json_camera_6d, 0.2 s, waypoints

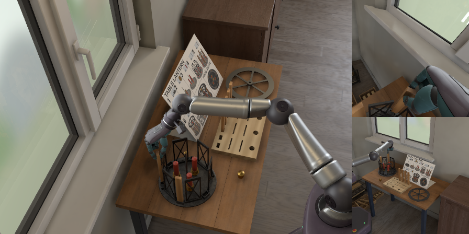R -71 149 1702, 6 82 57, -98 16 -12, 1, tips 15 34 124, 16 56 126, 6 45 63, -10 43 56, -22 42 50. Base. Camera 1631, -5 -64 -77
{"arm": {"position": [-0.071, 0.149, 1.702], "rotation": [0.193, 0.551, -0.812, -0.979, 0.162, -0.123], "gripper": 0.001, "thumb": [0.015, 0.034, 0.124], "index": [0.016, 0.056, 0.126], "middle": [0.006, 0.045, 0.063], "ring": [-0.010, 0.043, 0.056], "little": [-0.022, 0.042, 0.050]}, "base": [0.000, 0.000, 0.000]}

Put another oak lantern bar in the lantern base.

{"arm": {"position": [-0.069, 0.161, 1.717], "rotation": [0.193, 0.553, -0.811, -0.979, 0.160, -0.123], "gripper": 0.001, "thumb": [0.016, 0.046, 0.121], "index": [0.018, 0.044, 0.122], "middle": [0.006, 0.045, 0.062], "ring": [-0.010, 0.043, 0.056], "little": [-0.021, 0.042, 0.051]}, "base": [0.000, 0.000, 0.000]}
